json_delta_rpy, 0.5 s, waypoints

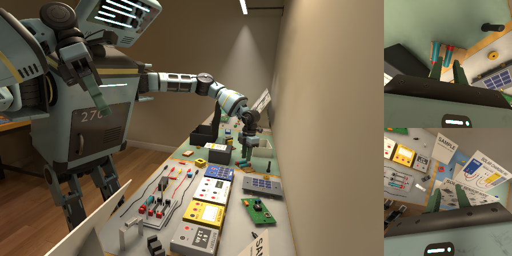R 465 -250 406, 62 1 -79, 62 -61 49, 36. L 554 482 60, 1 0 -100, 83 -56 1, 26. Base. Camera 870 -529 505, -52 81 -29, 83 55 5

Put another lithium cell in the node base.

{"right": {"position": {"x": 0.3, "y": 0.0, "z": -0.3}}, "left": {"position": {"x": 0.7, "y": -1.2, "z": -39.6}, "rotation": {"roll": 0.0, "pitch": 0.2, "yaw": 0.5}}, "base": {"forward": 0.1, "left": -0.1, "turn_left": 0.0}}
